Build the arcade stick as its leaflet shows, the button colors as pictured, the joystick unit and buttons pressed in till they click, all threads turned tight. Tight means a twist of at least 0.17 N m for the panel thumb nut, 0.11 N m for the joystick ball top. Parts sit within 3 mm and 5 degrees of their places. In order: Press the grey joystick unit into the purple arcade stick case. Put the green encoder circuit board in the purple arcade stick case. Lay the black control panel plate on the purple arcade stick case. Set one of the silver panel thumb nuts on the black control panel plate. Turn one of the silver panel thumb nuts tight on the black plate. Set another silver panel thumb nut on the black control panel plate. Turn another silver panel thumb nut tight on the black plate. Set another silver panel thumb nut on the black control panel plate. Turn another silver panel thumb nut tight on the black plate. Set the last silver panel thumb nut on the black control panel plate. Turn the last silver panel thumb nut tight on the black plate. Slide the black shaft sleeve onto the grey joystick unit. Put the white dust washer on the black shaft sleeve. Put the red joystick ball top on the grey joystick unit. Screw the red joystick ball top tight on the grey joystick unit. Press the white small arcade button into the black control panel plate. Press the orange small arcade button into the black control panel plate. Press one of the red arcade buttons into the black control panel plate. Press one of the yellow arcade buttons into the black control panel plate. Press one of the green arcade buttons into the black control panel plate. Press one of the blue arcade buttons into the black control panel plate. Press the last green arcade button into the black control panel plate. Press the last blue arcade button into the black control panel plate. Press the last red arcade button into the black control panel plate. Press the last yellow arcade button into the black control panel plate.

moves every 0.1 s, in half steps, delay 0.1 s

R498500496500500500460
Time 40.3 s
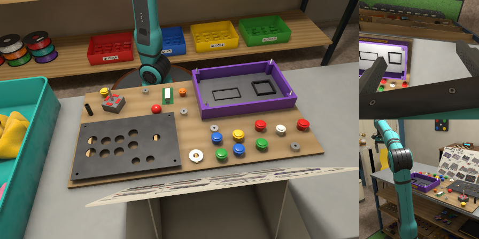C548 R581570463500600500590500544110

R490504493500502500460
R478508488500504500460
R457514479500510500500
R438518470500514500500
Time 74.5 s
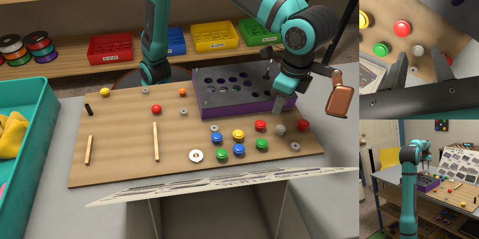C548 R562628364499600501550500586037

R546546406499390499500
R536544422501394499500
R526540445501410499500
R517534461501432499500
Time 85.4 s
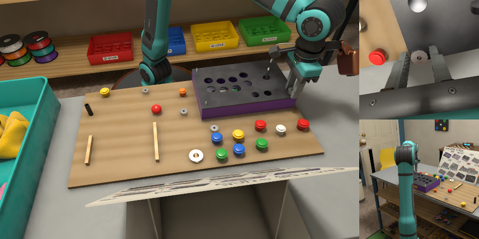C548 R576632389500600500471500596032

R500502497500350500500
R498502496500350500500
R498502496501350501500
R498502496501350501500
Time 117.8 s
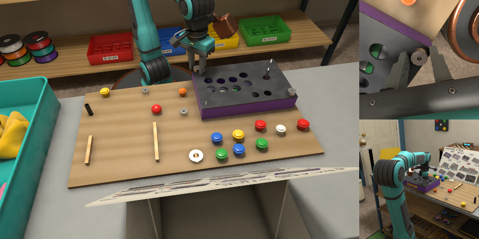C548 R504632423500600499413501549033

R500502497501374501500
R499502499501400501500
R499502499501436501500
hold
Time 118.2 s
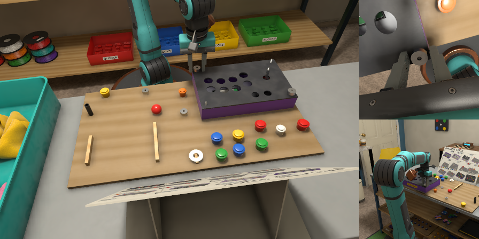C548 R504632423500600500401500484033

hold
R498502496500496500500
hold
hold
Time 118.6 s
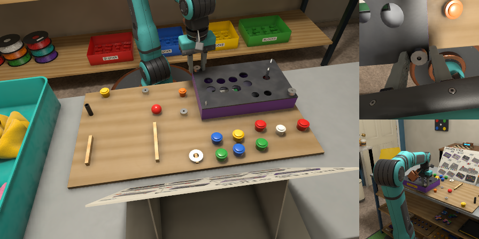C548 R504632423500600500403500475033

hold
R500500497500522500480
R500500497500548500500
R499500499500586500500
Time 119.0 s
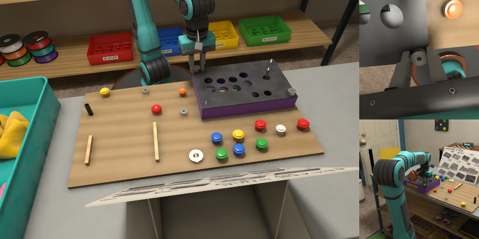C548 R504632423500600500401500484024

R499500499500616500500
R499500499500636500500
R500500497500646500500
R500500497500650500500
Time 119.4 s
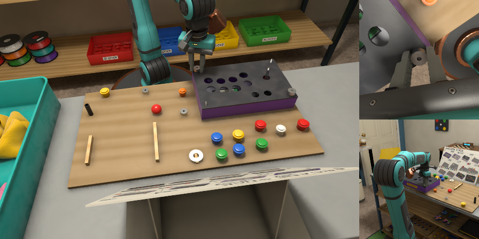C548 R504632423499600500413500549024

R500500497500650500500
R500500497500650500500
R500500497499650499500
R500500497499650499500
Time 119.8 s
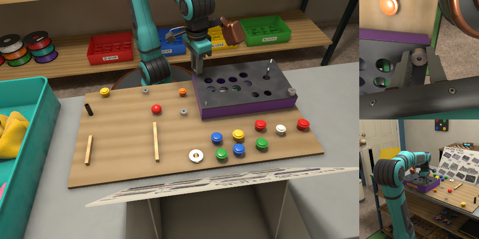C548 R504632423499600500467499594024

R500500497499650499500
R501500496500650500500
R501500496500650500500
R501500496499650501500
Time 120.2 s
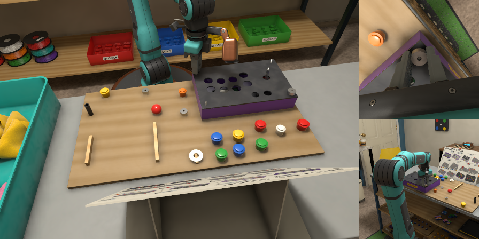C548 R504632423500600501555499583024

R501500496499652501500
R500500494499652501500
R500500494499650501500
R500500494499650501500
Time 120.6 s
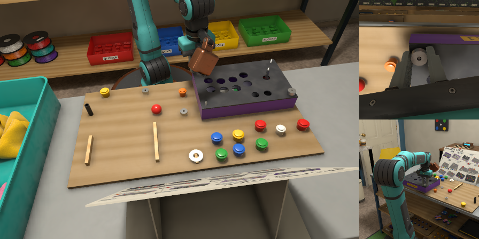C548 R504632424500600501599499515024

R500500494499650501500
R500500494499650501500
R498500496499650501500
R498500496499650501500
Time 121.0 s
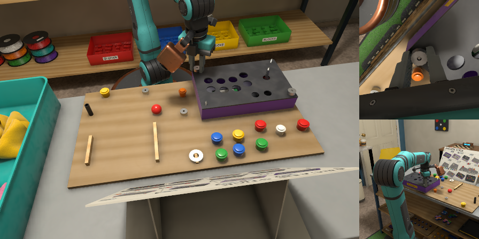C548 R505632423501600500578499438024

R498500496501650501500
R498500496501650501500
R498500496501650501500
R498500496501650501500
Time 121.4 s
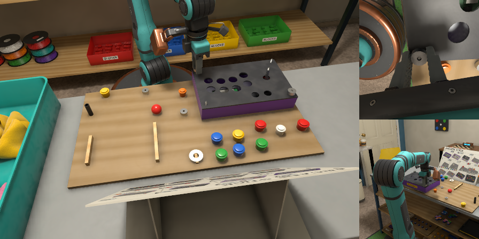C548 R505632423500600500508500400024

R498500496501648501500
R498500496500628500500
R497500497500598500500
R497500497500542500500
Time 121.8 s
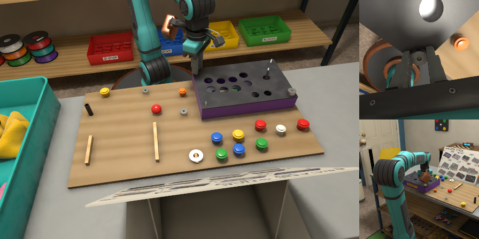C548 R505632423500600500440500420024

R497500497500486500510
R497500497500428500509
R497500497500388500500
R500500497500364500500
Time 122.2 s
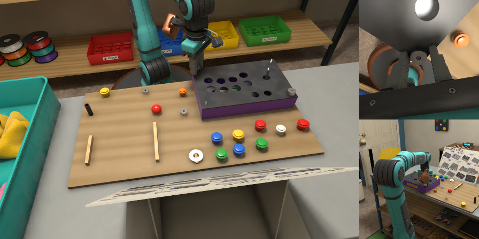C548 R504632423500600500451500413033

R500502497500354500500
R500502497500350500500
R500502497500350500500
R500502497500350500500
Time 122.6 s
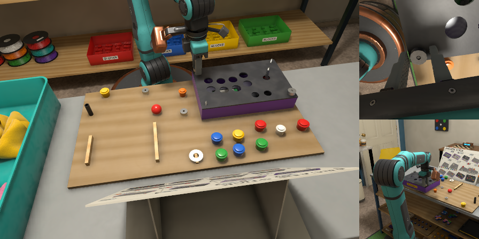C548 R504632423500600500538500407033

R500500497500350500500
R499500499500350500500
R499502499499350499500
R499502499499350499500
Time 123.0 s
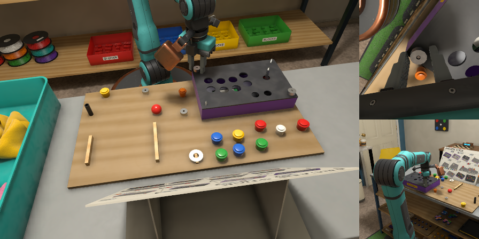C548 R504632423500600500594500465033

R499502499499350499500
R500502497500350500500
R498502496500350500500
R498502496501350499500
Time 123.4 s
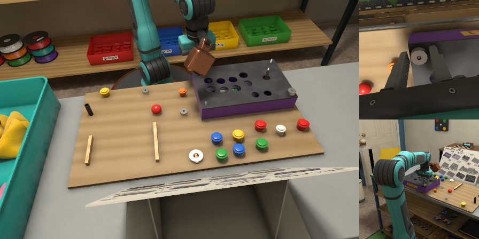C548 R505632423500600500589501545033

R498500496501350499500
R499500499501350499500
R499502499501350499500
R499502499501348499500
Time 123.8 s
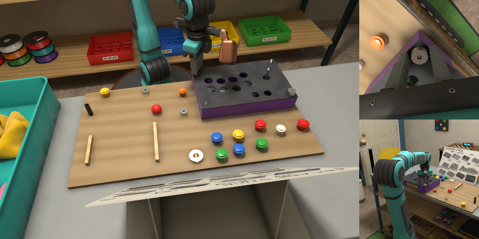C548 R504632423500600500528500596033

R500502497500348500500
R500502497500350500500
R500502497500350500500
R498502496503350500500
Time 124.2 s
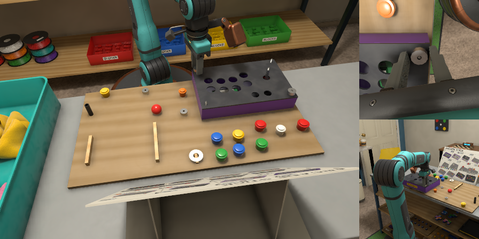C548 R504632423500600499448501586033

R498502496503350500500
R498502496501350501500
R500500497500354500500
R499500499500374500500
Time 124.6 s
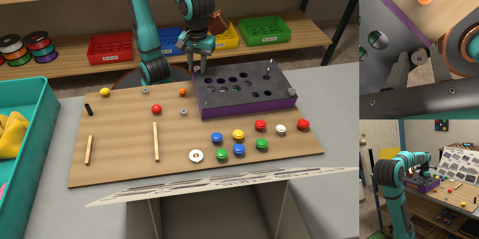C548 R504632423500600500405500530033

R499500499501400501500
R500502497501436501500
R500502497
hold
